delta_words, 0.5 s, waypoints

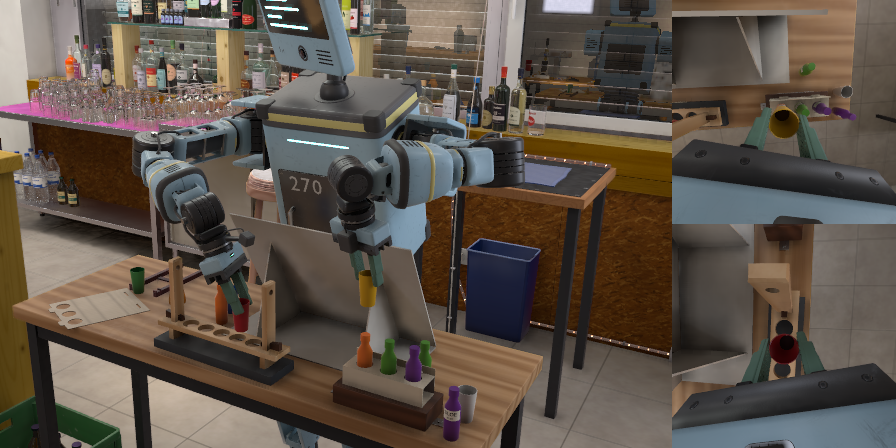R -187 644 1444, 38 92 -11, -28 0 -96, 36. L 71 534 1337, 19 97 17, 69 -1 -72, 36. Base. Camera 791, 0 31 95, 100 -1 0

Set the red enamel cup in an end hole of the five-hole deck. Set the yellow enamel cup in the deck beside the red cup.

R right 25 down 16 near 3 tipaway 0 close 36 L left 66 up 10 away 18 tipaway 1 cw 5 close 35 B500500500
